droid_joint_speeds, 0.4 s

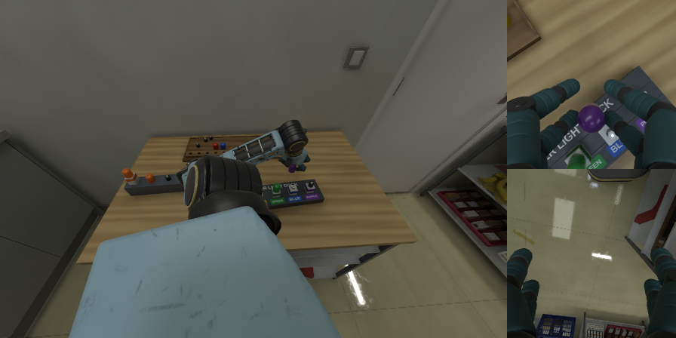R joints 129 50 -117 116 -67 83 149, 411 -181 273, 0 0 -100, 0 100 0, 112, tips 19 -66 131, 19 66 131, -19 66 131, -19 -66 131. L joints -29 42 36 132 35 -95 134, 359 490 139, 34 32 -88, 68 -74 -1, 22, tips 19 20 131, 19 -19 131, -19 -20 131, -19 20 131. Torso joints 718. Base. Head 74 47. Camera 74 77 618, 18 65 -73, 96 -27 0

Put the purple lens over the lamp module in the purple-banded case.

[0.00, 0.00, 0.00, 0.01, 0.00, 0.00, 0.01, 0.00, 0.000, 0.000, 0.000, 0.000, 0.000, 0.000, 0.000, 0.000, 0.000, 0.000, 0.000, 0.000, 0.54, 0.21, -0.80, -0.21, -0.13, 0.06, 0.29, 0.79, 0.000, 0.000, 0.000, 0.000, 0.000, 0.000, 0.000, 0.003, -0.001, 0.000, 0.000, 0.000, 0.001, 0.000, 0.000, 0.000, 0.00, 0.00]
